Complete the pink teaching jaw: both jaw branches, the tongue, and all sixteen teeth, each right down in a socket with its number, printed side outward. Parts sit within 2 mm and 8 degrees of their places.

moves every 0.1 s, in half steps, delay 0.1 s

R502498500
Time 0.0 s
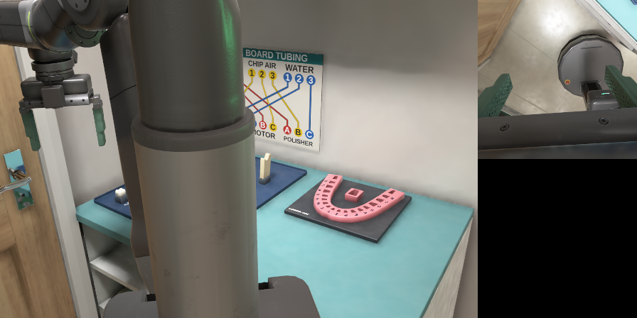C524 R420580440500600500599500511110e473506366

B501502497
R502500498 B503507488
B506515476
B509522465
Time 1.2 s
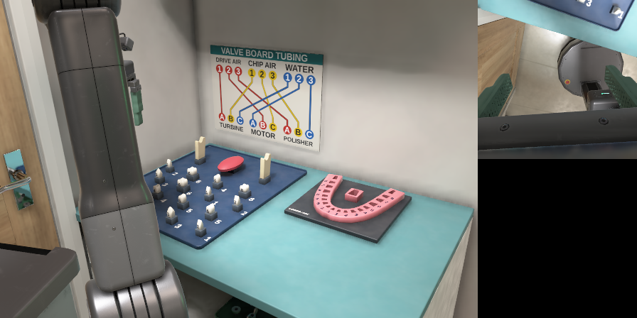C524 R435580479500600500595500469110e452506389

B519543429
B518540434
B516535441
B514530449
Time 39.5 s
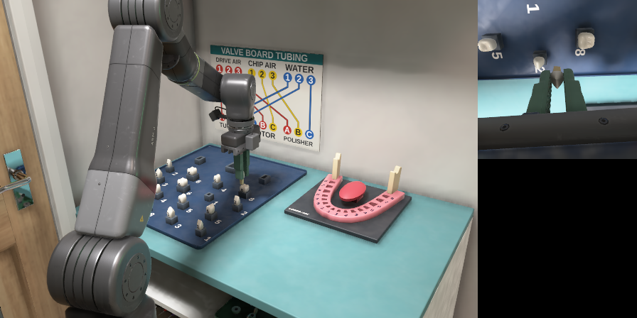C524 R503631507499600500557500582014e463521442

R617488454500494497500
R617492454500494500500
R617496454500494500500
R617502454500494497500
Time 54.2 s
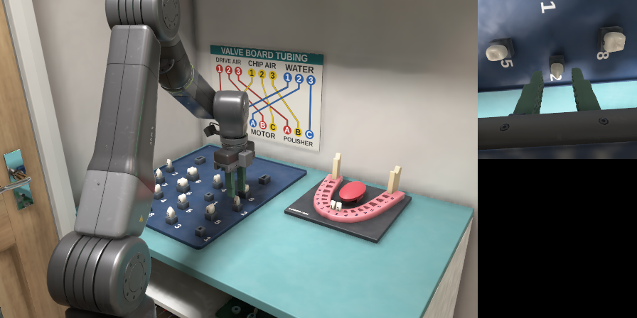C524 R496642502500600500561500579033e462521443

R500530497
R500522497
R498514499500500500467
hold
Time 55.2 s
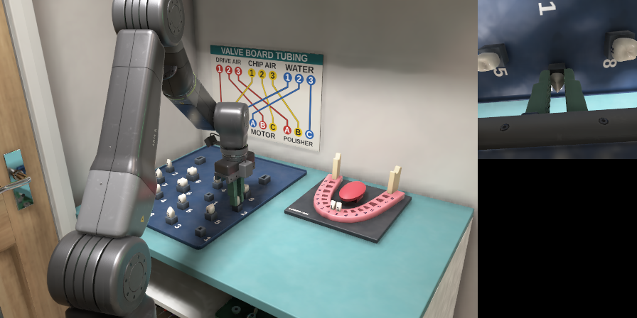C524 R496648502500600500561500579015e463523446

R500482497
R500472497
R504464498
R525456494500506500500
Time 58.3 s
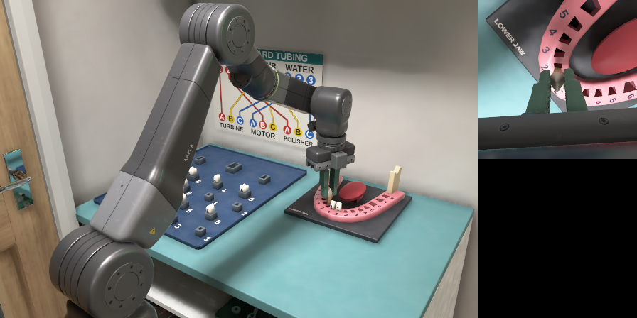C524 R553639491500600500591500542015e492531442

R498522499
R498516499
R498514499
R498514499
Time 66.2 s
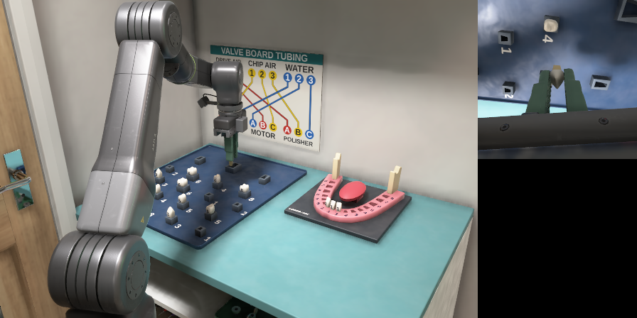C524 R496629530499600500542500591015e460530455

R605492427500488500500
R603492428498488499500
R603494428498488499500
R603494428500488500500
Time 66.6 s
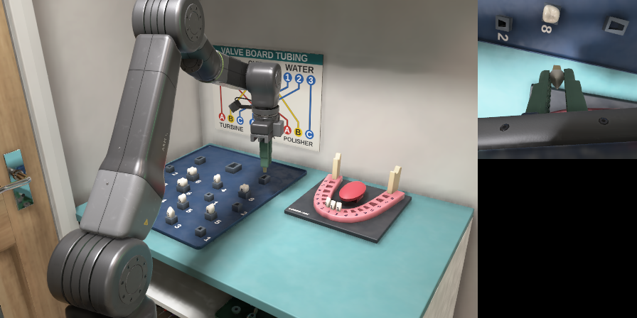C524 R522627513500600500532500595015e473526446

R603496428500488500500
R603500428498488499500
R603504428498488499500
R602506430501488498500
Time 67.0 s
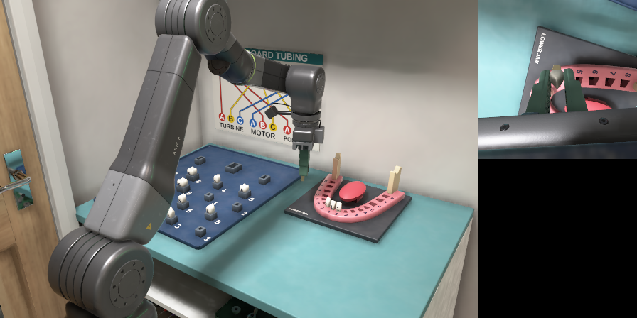C524 R542627499499600500524501597015e482526442

R593512435501488498500
R578518444500490500500
R552520462498494499500
R526520480
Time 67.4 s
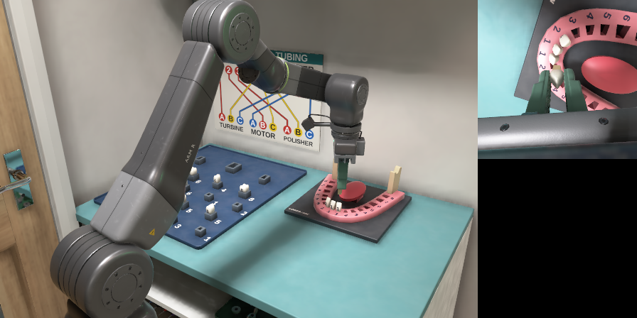C524 R562631486499600500516500599015e493530438

R509510492501498498500
hold
R498498499500500500500
hold
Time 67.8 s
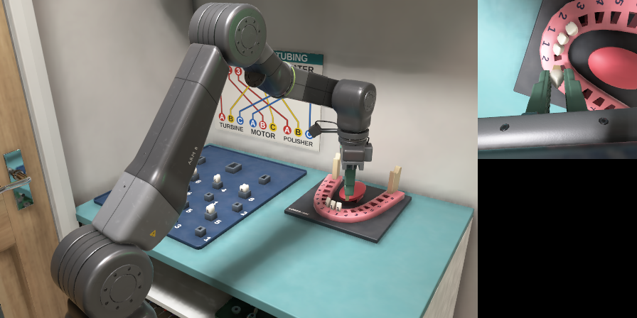C524 R564633484500600500515500599015e496531437

R497502500
R497514500
R497526500
R498532499
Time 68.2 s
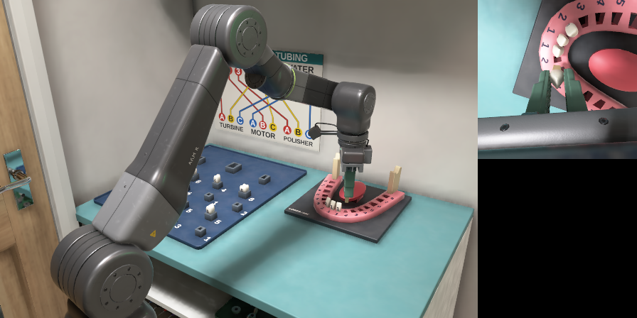C524 R564635484500600500515500599015e497532438

R500530497
R500524497
R498520499
R498518499
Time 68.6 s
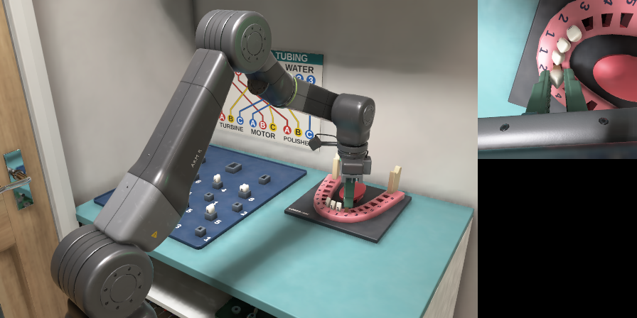C524 R564642484500600500515500599015e499535440

R498516499
R498512499
R498508499
R498504499
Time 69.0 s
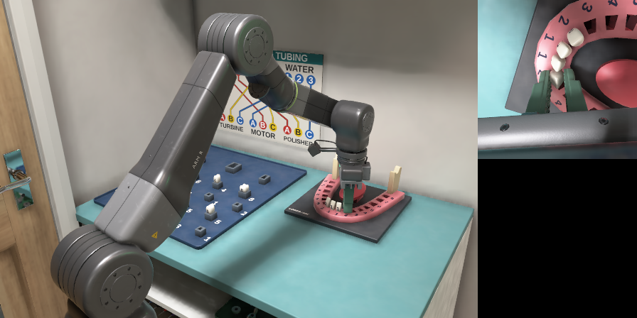C524 R564645484500600500515500599015e499536441

R500502497
hold
hold
R500500497500500500510
R500500497500500500508
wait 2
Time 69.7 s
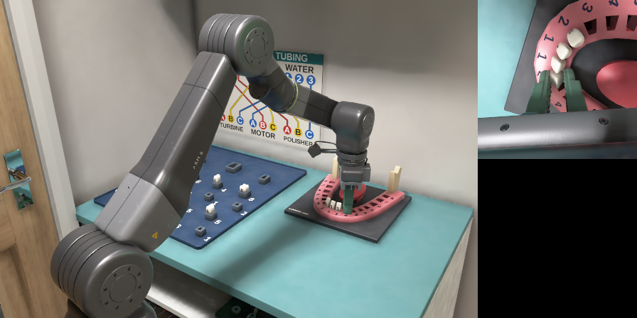C524 R564646484499600500515500599015e500536441

hold
R498498499
R497496500
R497488500
R498478499
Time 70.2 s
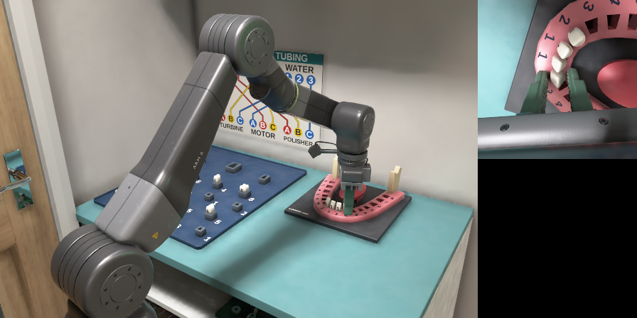C524 R564646484499600500515500599023e500536441

R498466499
R496456499
R472454501498504499500
R443458502498508499513
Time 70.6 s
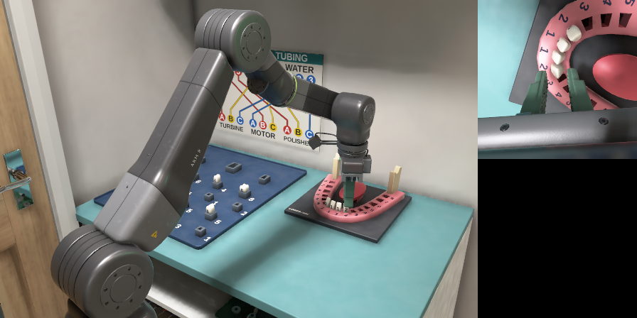C524 R564639484499600500515500599023e498533439

R412466503500510500500
R392474502500514500500
R384482504500516500500
R381486504500516500500
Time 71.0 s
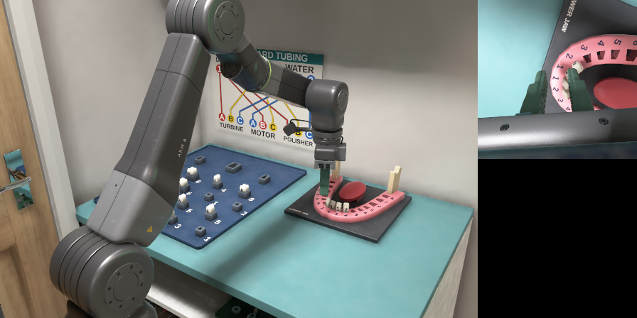C524 R546631485500600500523500597034e485524435

R382492502500516500500
R382494502502514501500
R384496504500514503500
R381500504499516502500
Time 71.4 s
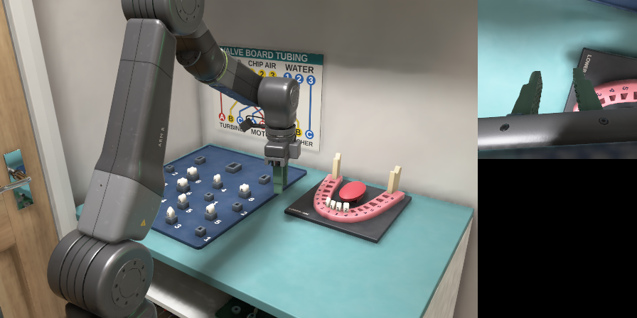C524 R520630486501600500535500594036e470516430

R381502504500516500500
R382504502502516501500
R384506504502516501500
R384508504499514502500
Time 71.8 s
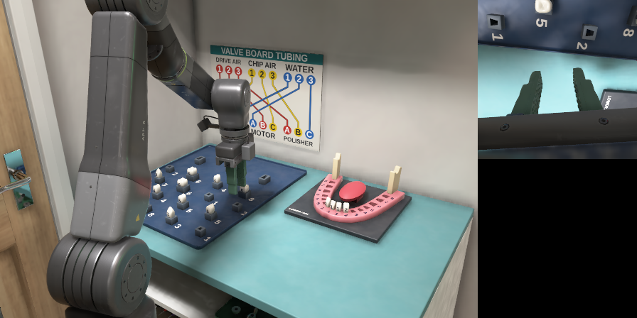C524 R490630487500600500548500588036e455511425

R384514504499514502500
R386518503502516501500
R398522502502514501500
R416526501500510503500
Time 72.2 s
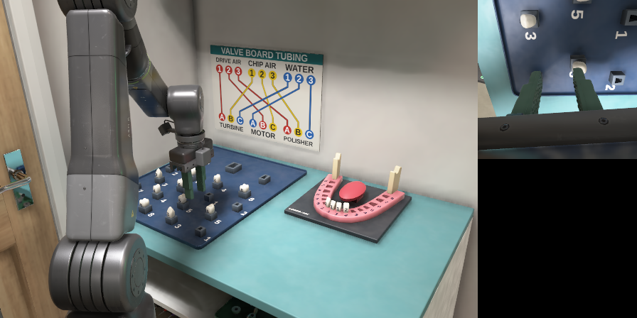C524 R465634488501600500558499582036e446510425

R446528501500506503500
R473524502
R493514499500502500500
hold
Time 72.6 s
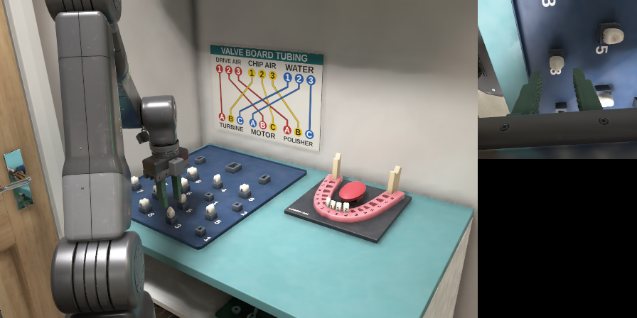C524 R454640489500600500561500579036e442512428

R501498498
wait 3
R500500500
hold
hold
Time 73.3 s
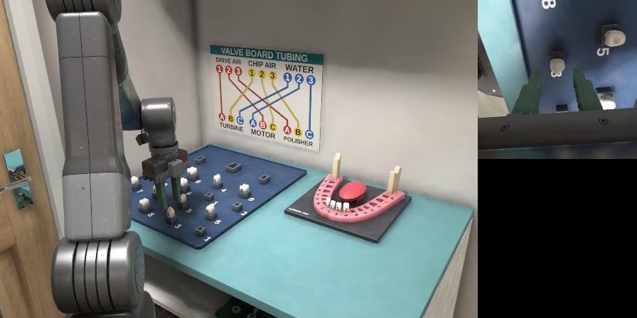C524 R454640489500600500561500579036e442512428

hold
R501512498
R500524500
R500528500
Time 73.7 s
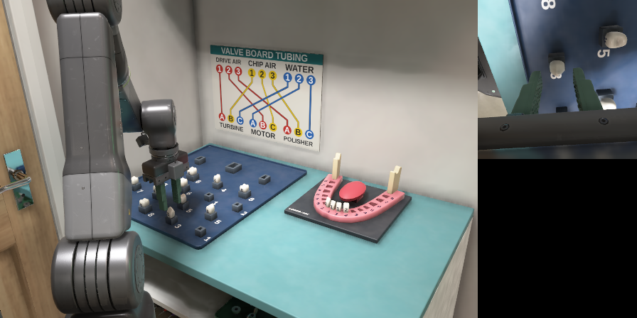C524 R454643489500600500561500579036e442513431

R500528497
R500522497
R501516498500500500464
R501508498
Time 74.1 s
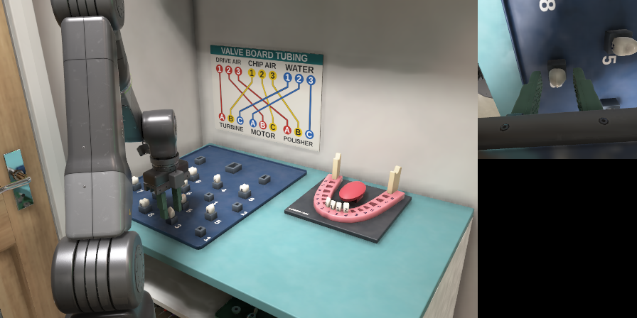C524 R454647489500600500561500579036e442515434

hold
hold
hold
hold
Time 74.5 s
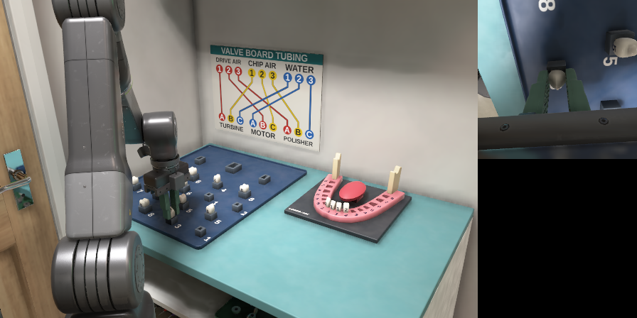C524 R454648489500600500561500579018e442515435

hold
R501490498
R501482498
R500472497
R504466498
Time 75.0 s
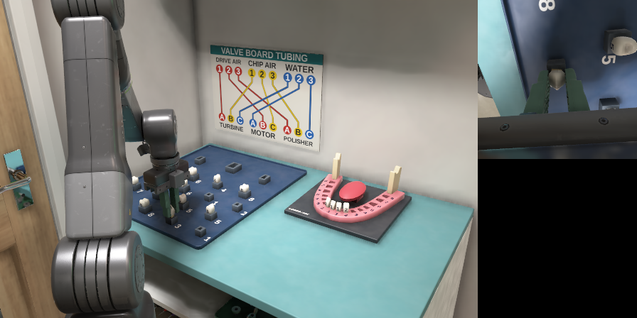C524 R454646489500600500561500579018e442514432

R527458498500494500500
R554456496499488502500
R585460495499482502500
R608464495500476500500
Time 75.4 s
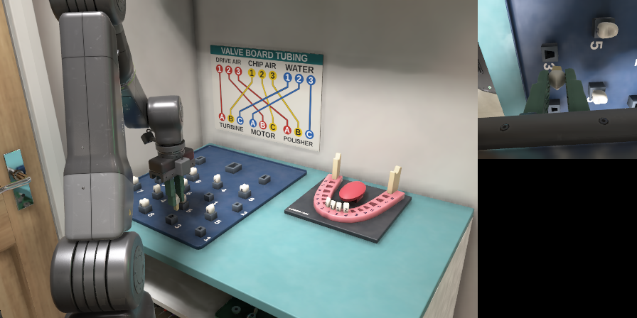C524 R463637489499600500556501583018e447511426

R619472493501474498500
R620476494501474498500
R622480496498474499500
R623484494498474499500
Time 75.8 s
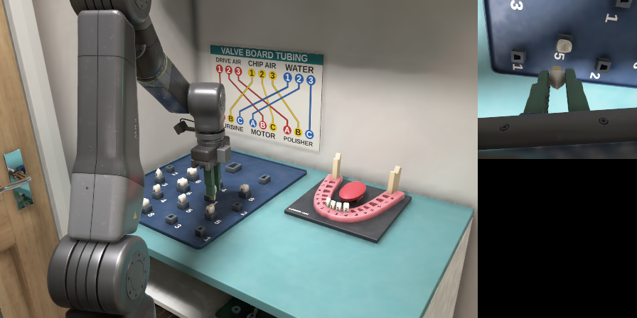C524 R489630488499600500539500592018e458512426

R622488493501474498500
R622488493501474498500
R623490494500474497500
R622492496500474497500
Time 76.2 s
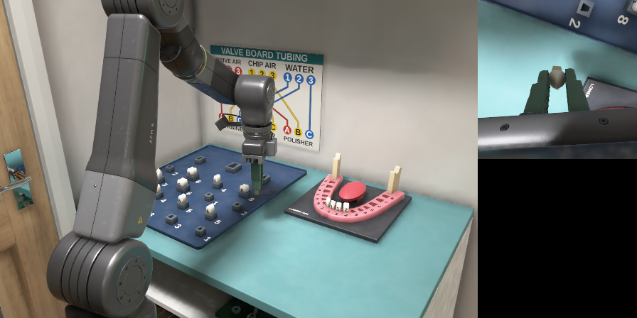C524 R513628487499600500522500598018e467514428

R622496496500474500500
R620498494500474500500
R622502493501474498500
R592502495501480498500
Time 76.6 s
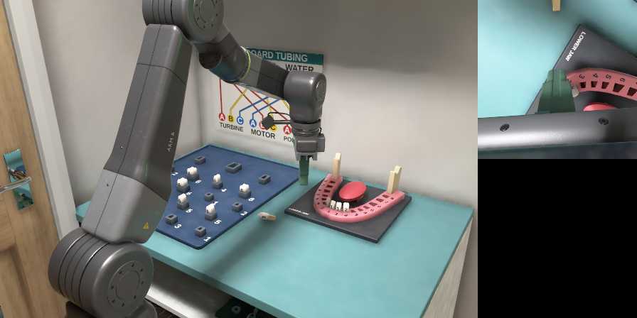C524 R544627486499600500499500600000e485523434

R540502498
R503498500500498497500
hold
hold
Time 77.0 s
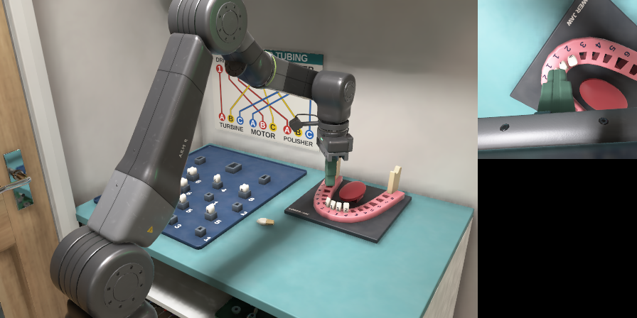C524 R552627485500600500492500600000e488525435

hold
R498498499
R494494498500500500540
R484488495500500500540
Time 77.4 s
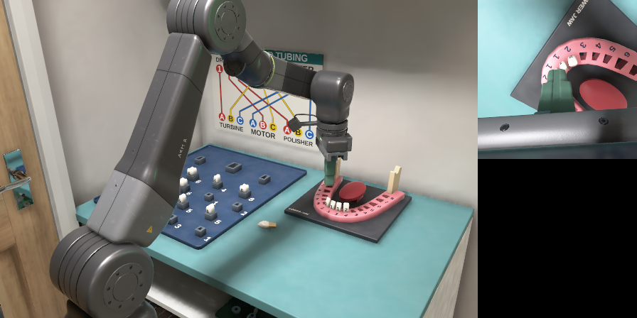C524 R552627485500600500493500600000e488525435

R460484489500500500540
R429482483501500498540
R403484478501500498540
R386486475500500500533
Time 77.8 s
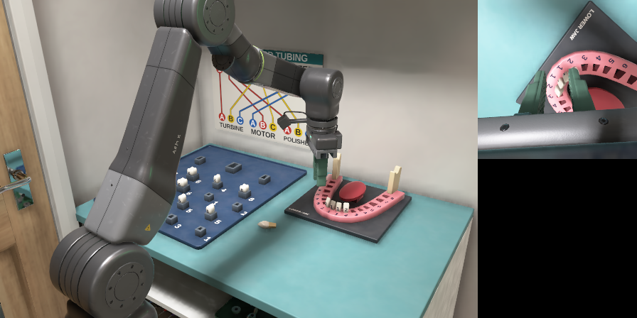C524 R541624483500600500493500600047e478518429

R384492474
R393498475
R413502478
R443504486
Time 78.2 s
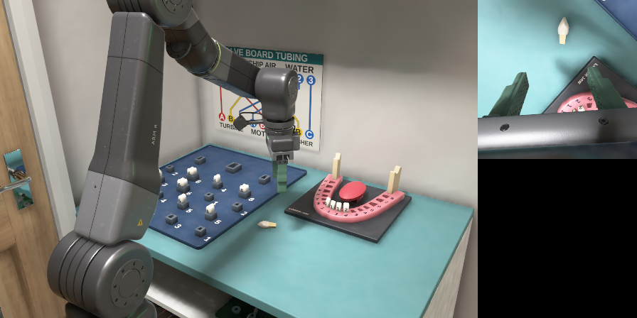C524 R519623478501600500493500600069e467512422

R469504491
R488504496
hold
hold
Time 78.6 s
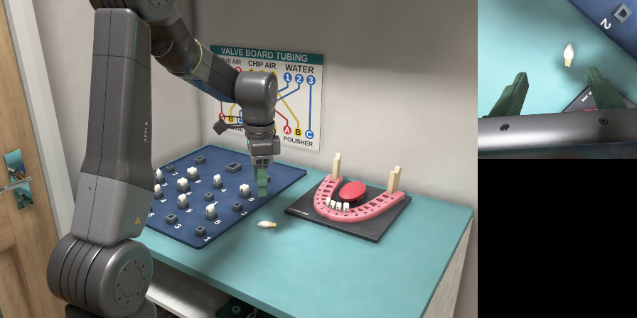C524 R511624476500600500493500600069e463510419

hold
hold
R498498499
hold
R497498498
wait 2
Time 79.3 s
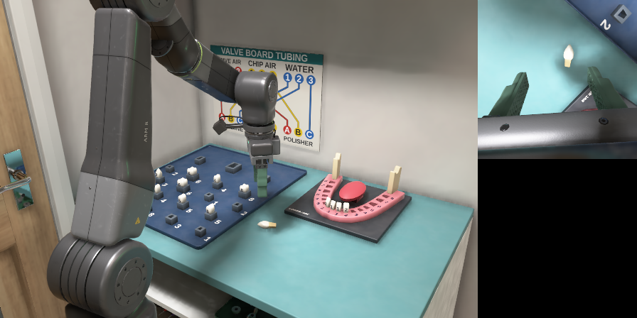C524 R510624476500600500493500600069e463510419

hold
R499494502501502493460
R498490503501502483500
R495488506503504467500
R493492509502508451500
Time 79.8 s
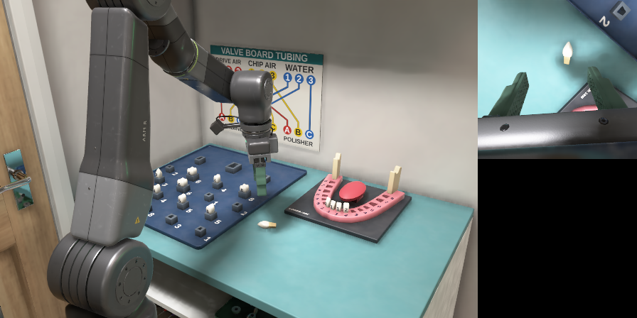C524 R510623477506600500493501600069e461509418

R492502514501510440500
R491514515501512433500
R491540515501510433500
R489568514500508437500
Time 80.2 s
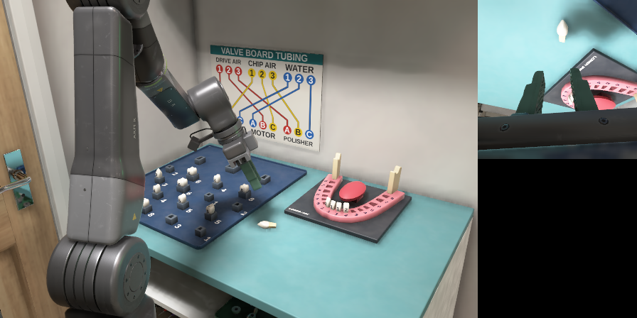C524 R509624479548588498502501600029e454509420

R491582511501506456500
R495578506501504476500
R500558500500502490500
R501536498
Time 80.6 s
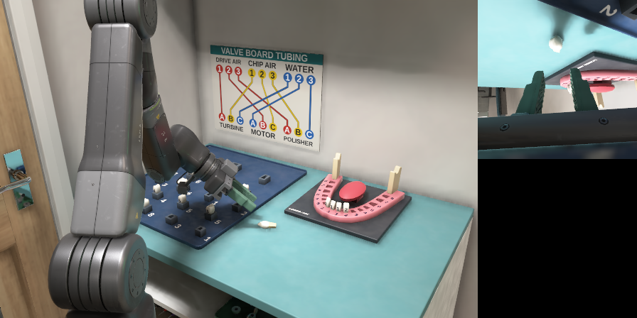C524 R507640482574566495507501600029e453521444

R500518497
hold
hold
hold
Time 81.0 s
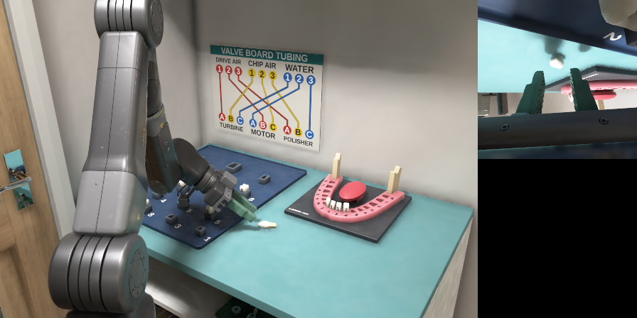C524 R507646482575566494507500600029e453524449

hold
R507502498501500498500
R514508495
R518514496
R518516496
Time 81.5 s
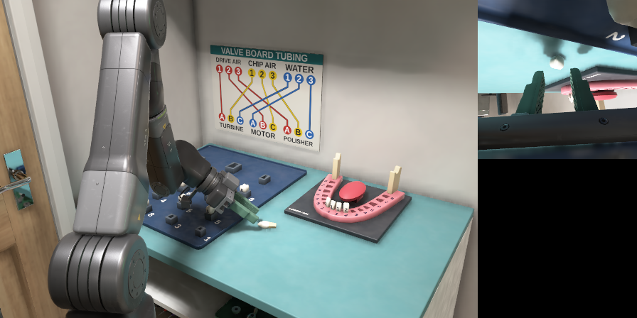C524 R509647482576565495507500600029e455525450

R518516496
R518514496
R517512498
R512510497
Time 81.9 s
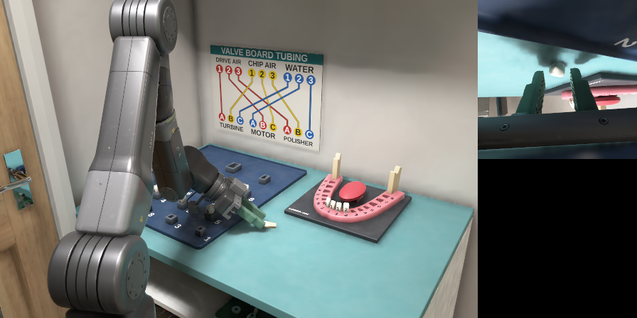C524 R513651481576565495507500600029e459528453

R508506496
R504502498500500500471
hold
hold
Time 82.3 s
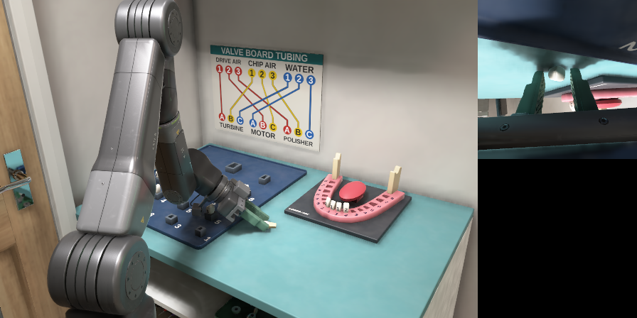C524 R514652481576565495507500600029e461529454

hold
hold
hold
hold
R500492497
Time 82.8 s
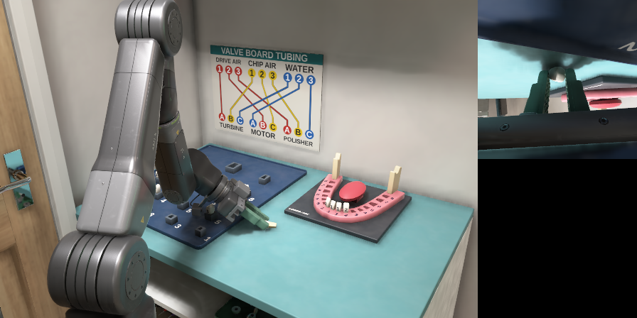C524 R514652481576565495507500600018e461529454

R500486497
R501478498
R501470498
R500462497
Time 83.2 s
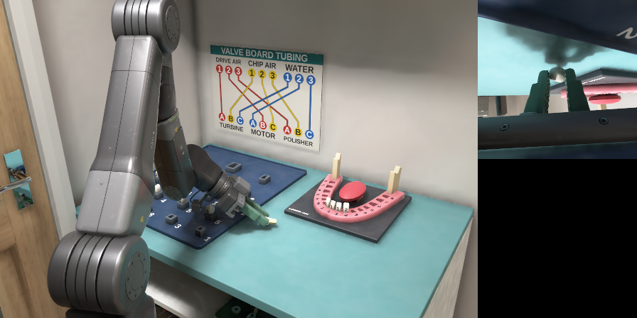C524 R514648481576565495507500600018e460526450

R500460497
R500462497502504501500
R504462498500510503500
R511452499501532508500
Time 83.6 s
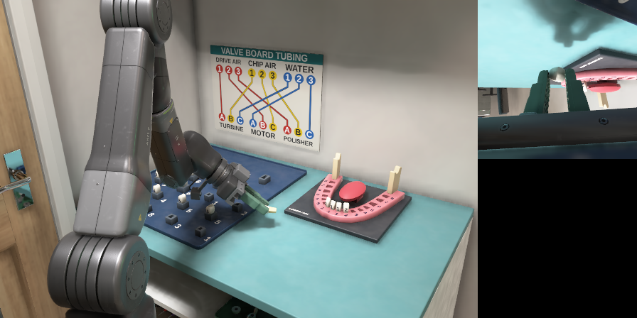C524 R514640481575566493509500600018e458522445

R515446497505556516500
R514454498508572522500
R513464500512582524500
R513474503516584522500
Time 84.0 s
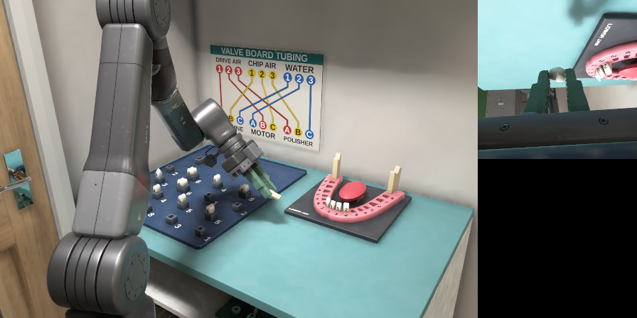C524 R518629481552578464558499581018e460520442

R514480505518584519500
R515484507521584516500
R517486511524582511500
R517490513527582508500
